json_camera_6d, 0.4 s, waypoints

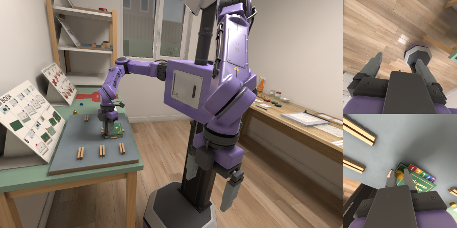R -336 93 933, -10 92 38, -89 -26 37, 23. L 83 169 400, -11 92 38, -62 -36 70, 94. Base. Camera 1294, 10 -92 -38
{"right": {"position": [-0.336, 0.093, 0.933], "rotation": [-0.442, 0.300, -0.846, -0.891, -0.256, 0.375], "gripper": 0.023}, "left": {"position": [0.083, 0.169, 0.400], "rotation": [-0.780, 0.160, -0.605, -0.617, -0.359, 0.700], "gripper": 0.094}, "base": [0.000, 0.000, 0.000]}

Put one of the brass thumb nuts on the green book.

{"right": {"position": [-0.338, 0.095, 0.934], "rotation": [-0.990, -0.058, -0.130, -0.098, -0.390, 0.916], "gripper": 0.000}, "left": {"position": [0.082, 0.169, 0.400], "rotation": [-0.781, 0.160, -0.604, -0.616, -0.360, 0.701], "gripper": 0.094}, "base": [0.000, 0.000, 0.000]}
